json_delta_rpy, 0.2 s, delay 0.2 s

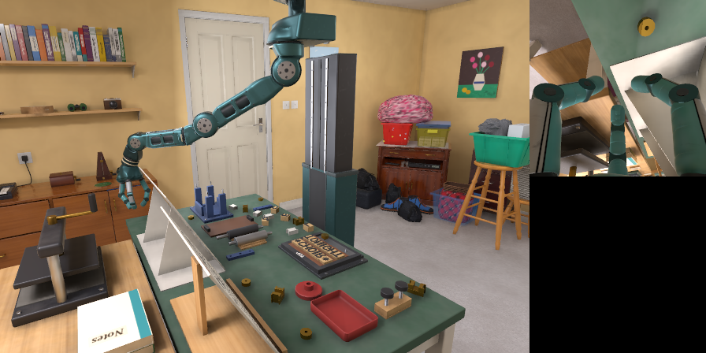R 616 -235 114, -4 25 -97, -71 67 20, 37, tips 0 -27 152, 23 13 152, -23 14 153. Base. Camera 695 1041 526, -43 -86 -26, -89 45 -3

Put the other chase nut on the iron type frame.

{"arm": {"position": {"x": -22.2, "y": -7.2, "z": -16.0}, "rotation": {"roll": -2.1, "pitch": -1.3, "yaw": -1.0}}}
